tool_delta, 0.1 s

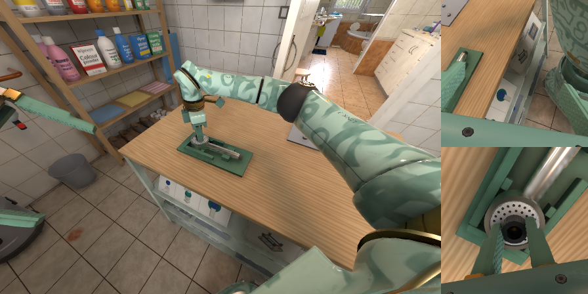R -81 369 426, 2 100 -1, 31 -2 -95, 26. L -205 151 113, 80 60 6, -23 40 -89, 110. Base. Camera 431, 0 71 70, 100 0 0

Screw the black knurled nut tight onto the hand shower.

R500500502500499504488 L500500500 B500500500
